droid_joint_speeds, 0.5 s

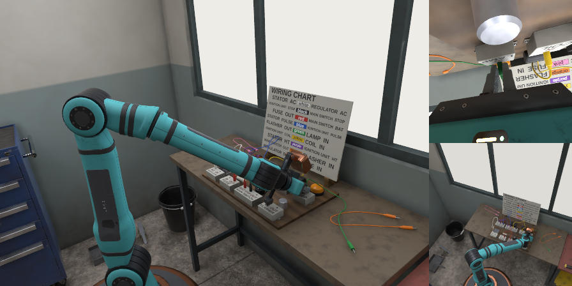R joints 66 -4 125 75 28 -93, 415 -559 57, 69 -45 -57, 55 84 0, 10. Base. Camera -547 -692 658, 83 40 -39, 40 -91 -10

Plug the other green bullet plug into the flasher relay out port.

[0.04, -0.09, -0.02, -0.18, 0.07, 0.18, 0.82, 0.000, 0.000, 0.000]
